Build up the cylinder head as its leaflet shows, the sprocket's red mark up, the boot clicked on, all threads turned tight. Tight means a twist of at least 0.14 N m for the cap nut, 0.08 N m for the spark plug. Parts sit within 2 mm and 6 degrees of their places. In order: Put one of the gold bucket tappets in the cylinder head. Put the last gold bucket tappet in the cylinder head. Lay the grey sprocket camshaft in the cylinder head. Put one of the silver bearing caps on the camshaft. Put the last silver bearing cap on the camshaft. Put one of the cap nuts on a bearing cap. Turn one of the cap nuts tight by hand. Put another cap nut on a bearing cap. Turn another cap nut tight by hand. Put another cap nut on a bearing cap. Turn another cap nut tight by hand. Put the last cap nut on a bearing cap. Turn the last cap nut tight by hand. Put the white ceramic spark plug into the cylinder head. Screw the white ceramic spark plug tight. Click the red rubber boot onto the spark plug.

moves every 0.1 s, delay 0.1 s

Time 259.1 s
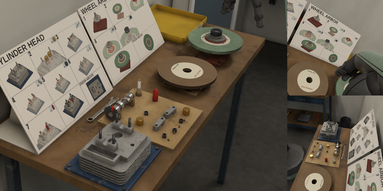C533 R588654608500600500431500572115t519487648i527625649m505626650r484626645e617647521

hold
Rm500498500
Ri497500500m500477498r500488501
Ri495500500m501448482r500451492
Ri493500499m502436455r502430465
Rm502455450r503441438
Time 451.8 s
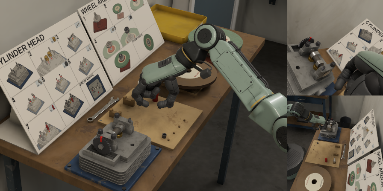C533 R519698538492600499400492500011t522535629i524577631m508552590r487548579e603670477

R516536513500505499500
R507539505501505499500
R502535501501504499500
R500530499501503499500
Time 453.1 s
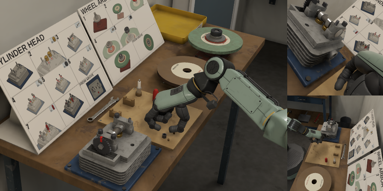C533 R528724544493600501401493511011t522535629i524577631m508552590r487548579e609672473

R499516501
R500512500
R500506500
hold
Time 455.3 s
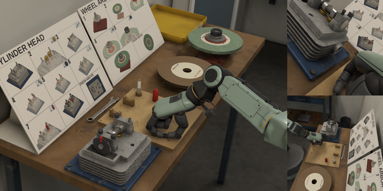C533 R528731544493600501401493512001t522540627i525568630m508552581r487549572e609672473

Ri501497499m500501498r500501498
hold
hold
R500493500t501505499i501495498m500501499r500501499
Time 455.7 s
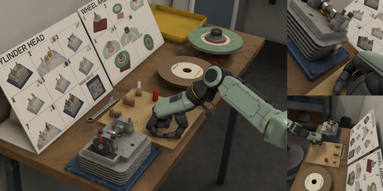C533 R528731544493600501401493512001t522540628i525568630m508553579r487550569e609672473

R499483500500498500500m500501498
R498472499500494500500t501506498i500494498r500501499
R496465497499491500500t501506498
R489462492499488500500i501494497
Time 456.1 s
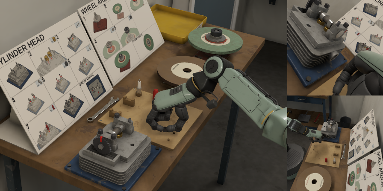C533 R527722543493600500400493506001t522540628i525567631m508554577r487551568e608672473

R480462487499487501500m500501499r500500499
R473466481499486501500
R469471478499486500500
R469474477499487500500
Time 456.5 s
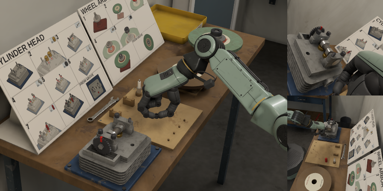C533 R518707537492600499401492486002t522540628i525567631m508555576r487552567e603669479

R470477478499488501500
R473480481499489501500
R477484483499490500500
R481492486499492501500
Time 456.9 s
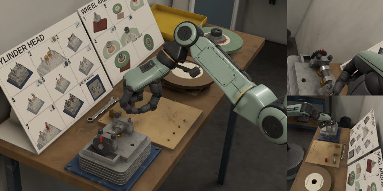C533 R505697528492600497405491469002t522540628i525567631m508555576r487552567e594666483

R485500489499494501500
R492506494
R498509499
R501507500
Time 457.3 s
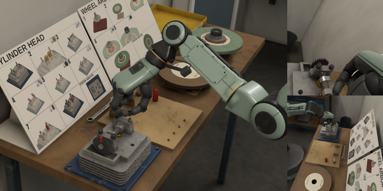C533 R500698525492600495408491462002t522540628i525567631m508555576r487552567e589663485

hold
hold
hold
R500500500500501500500i500495497
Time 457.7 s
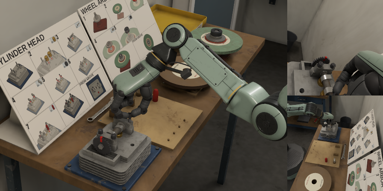C533 R500699525492600495408490462002t522540628i525567631m508555576r487552567e590664484

R501501500501504501500t501505498
R501503500501505502500
R501504499i501496498
R500504500
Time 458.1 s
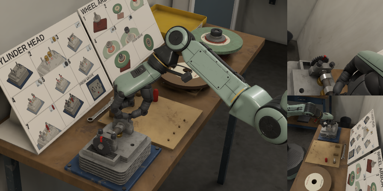C533 R500700525490599496406489467002t522540628i524567631m508555576r487552567e591665482

R500505500
R500505500t501504499m500499501r500500501
R500504500
R500503500
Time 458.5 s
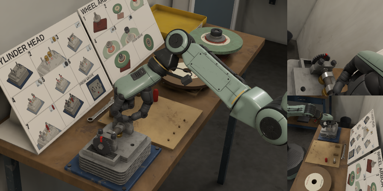C533 R500702525490599496406489467002t523540628i525567631m508554576r487552568e592665482

hold
Rm500500501
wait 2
R500501500t500502499i500498499
R500500500t500499500i500499500m500500499
Ri500501500
Rt500499500
R500500500t500499500i500501500
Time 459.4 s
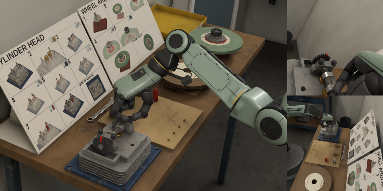C533 R500702525490599497406489467003t522539628i525568631m508554577r487552568e592665482

R500500500501499499500t500499500i500501500
R500499501501493498500t501497500i500503500
R499498502501487497500t501498500
R496499506500484498500t500499500
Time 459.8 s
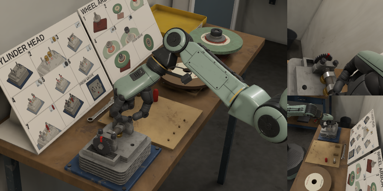C533 R500702525492600497409491460007t523537628i525571631m508554577r487552568e591665483

R493499508500484499500t499502500i499502499m500499505r500498505
R490498502500483500500t499503500m500498508r500499506
R490498492500484500500m500498509r500499506
R499499489500490499500i500501500m500500507r500499506
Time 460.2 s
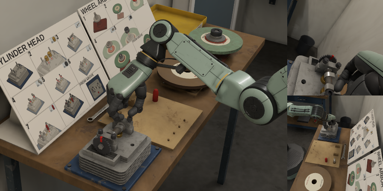C533 R497701526494600495422493438005t522538628i524573630m508552583r487550573e582658491

R508500490m500500503r500498505
R511501488m500501502
R511501486t505504499
R515501496t506505499
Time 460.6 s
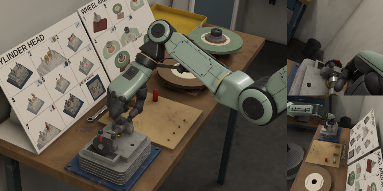C533 R500701522495600495426493433009t520535630i524574630m508552588r487548579e583659489

R515501510t505506498m500500501
R505502514t501502499m500500501
R494501512t499499500
R489500514r500500501
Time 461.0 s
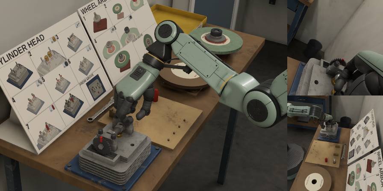C533 R504702524495600494426493433003t524541628i525574630m508552589r487548579e584659490

R487500517i499499501
R485501504500501500500i499496500
R485499489i500496499
R495498483
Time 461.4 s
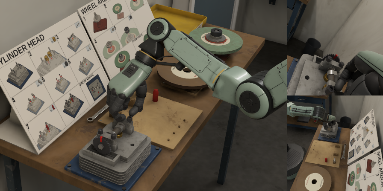C533 R498702527495600495426493433005t523539629i524574631m508552589r487548580e581656494

R507499486i500500499m500500501
R510500487
R509501488t504505498
R513502498
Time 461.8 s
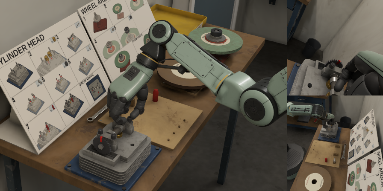C533 R500701523495600495425493434009t520535630i524574630m508552590r487548580e582658490

R515502510t503506498
R506501514t501502499
R494500512t499500500
R490500514
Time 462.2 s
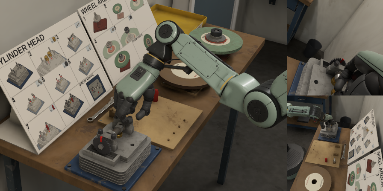C533 R503702525495600495426493433005t523541628i524576631m508552590r487548580e585659490

R489500514t499499501
R487500502i501495499
R485498488i501495499
R494498484i500499500
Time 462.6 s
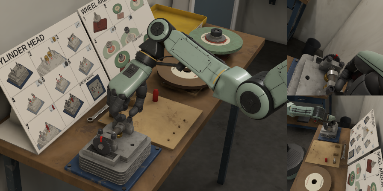C533 R498702527495600495426493434005t522539629i524574630m508552590r487548580e581656494

R506499487
R511501487
R512501487t507502499
R517503496t509504498
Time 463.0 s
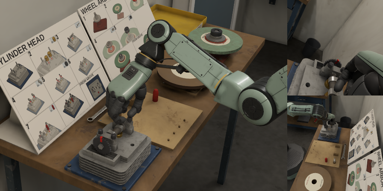C533 R499701523495600496425493434008t516535630i524573630m508552590r487548580e582658490

R517502508t507505497
R505501513t502502499
R493501513t499500500
R489501514t498499501
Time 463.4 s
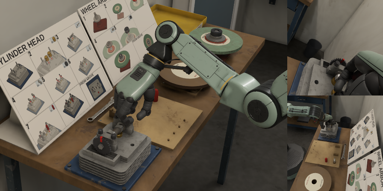C533 R504702524495600494426493433004t525540628i525573630m508552590r487548580e585659490

R487500517i499500501
R485501505
R485500490t499500500i500497499
R495498484
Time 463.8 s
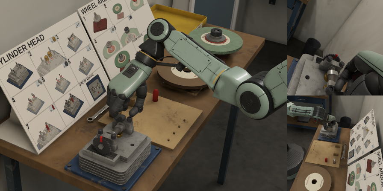C533 R498702527495600495426493434005t523539629i524574631m508552590r487548580e581656494

R507498486
R511500487
R511501487t507503499
R515502497t508505498
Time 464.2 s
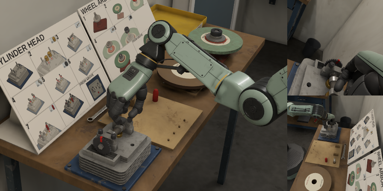C533 R499702523495600496425493434009t518535630i524574631m508552590r487548580e582658490

R516502509t505506498
R505501513t501502499
R493501512t499500500
R490500514
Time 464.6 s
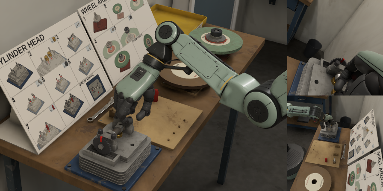C533 R503702524495600495426493433005t524540628i524575631m508552590r487548580e585659490

R492500515
R496500502
R500500487t499499500i501496498
R501499485i500497498
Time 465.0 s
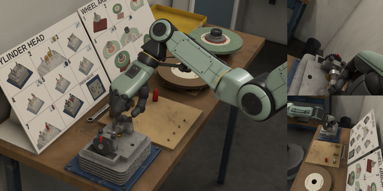C533 R500703527495600495426493434005t523540628i524575631m508552590r487548580e582657493

Ri500497499
Ri500500501
Ri500501501
hold
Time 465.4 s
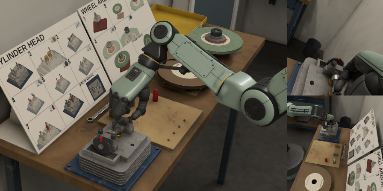C533 R500702524495600495425493434005t522538628i524573630m508552590r487548580e583658491

Rt500501501
R499500500
R496499505
R491499509
